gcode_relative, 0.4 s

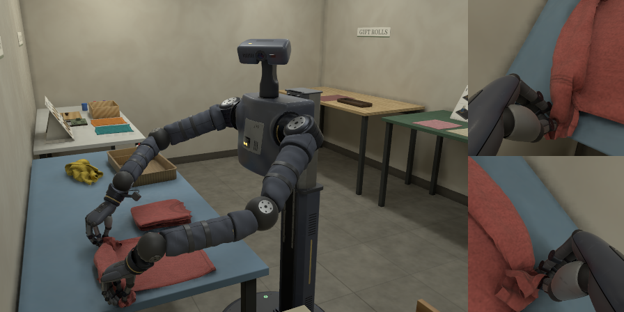R 678 -99 27, 9 4 -99, 94 33 10, 0, tips 14 35 125, 22 49 125, 2 51 127, -12 47 122, -28 49 110. L 697 232 25, 6 -7 -100, -61 78 -10, 0, tips 15 -38 125, 22 -53 126, 3 -52 127, -13 -47 122, -28 -49 109. Base. Camera 905 1227 724, -48 -83 -30, -87 50 -1

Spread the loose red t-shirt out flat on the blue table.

T1 G91 G1 X1.4 Y0.0 Z-0.2 A0.0 B0.0 C0.0 S0.0
T2 G91 G1 X1.1 Y0.5 Z-0.3
